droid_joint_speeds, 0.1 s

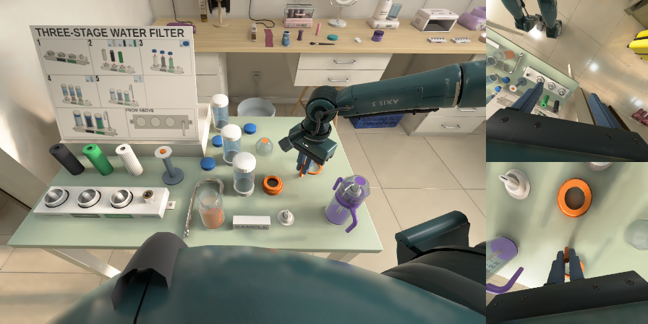R joints 98 61 -122 108 -94 66 -67, 409 -308 45, -2 0 -100, 91 40 -2, 9. L joints 0 126 28 109 134 -100 33, 322 328 418, 0 0 -100, 0 100 0, 87. Torso joints 416. Base. Head -19 50. Camera 103 -25 520, 61 -21 -76, -32 -95 0

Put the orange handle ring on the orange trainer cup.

[0.00, 0.00, 0.00, 0.00, 0.00, 0.00, 0.00, 1.00, 0.00, 0.00, 0.00, 0.00, 0.00, 0.00, 0.00, 0.31, 0.000, 0.000, 0.000, 0.00, 0.00, 0.00]
